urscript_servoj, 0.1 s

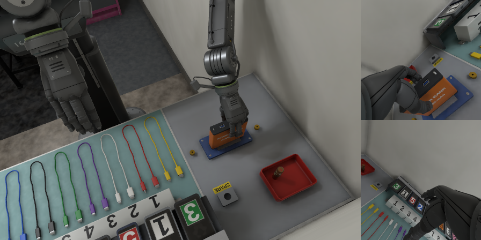R joints 137 5 -113 101 -84 67 -87, 469 75 379, 0 0 -100, 100 0 0, 81, tips 13 -10 103, 18 89 104, 3 90 105, -11 90 102, -24 88 86. L joints 49 80 -71 108 50 -41 44, 493 392 99, 1 1 -100, -100 1 -1, 42, tips 13 -12 105, 20 -67 105, 6 -67 106, -9 -34 54, -18 -33 49. Torso joints 782. Base. Camera 805 147 774, -50 16 -85, 39 92 -6
servoj([2.3896, 0.0862, -1.9709, 1.7631, -1.4634, 1.1635, -1.5213]) # right
rq_move(0) # right
set_thumb([0.013, -0.010, 0.103]) # right
set_index([0.018, 0.089, 0.104]) # right
set_middle([0.003, 0.090, 0.105]) # right
set_ring([-0.011, 0.090, 0.102]) # right
set_little([-0.024, 0.088, 0.086]) # right
servoj([0.8536, 1.3953, -1.2380, 1.8765, 0.8645, -0.7153, 0.7637]) # left
rq_move(121) # left
set_thumb([0.013, -0.012, 0.105]) # left
set_index([0.020, -0.067, 0.105]) # left
set_middle([0.006, -0.067, 0.106]) # left
set_ring([-0.009, -0.034, 0.054]) # left
set_little([-0.018, -0.033, 0.049]) # left
set_torso([0.782])
set_base([0.000, 0.000, 0.0000])

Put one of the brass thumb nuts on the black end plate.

servoj([2.3902, 0.0868, -1.9708, 1.7646, -1.4636, 1.1634, -1.5204]) # right
servoj([0.9126, 1.4403, -1.1932, 1.9337, 0.9630, -0.7971, 0.7048]) # left
set_thumb([0.012, -0.012, 0.105]) # left
set_ring([-0.009, -0.034, 0.055]) # left
set_base([0.000, 0.000, -0.0004])
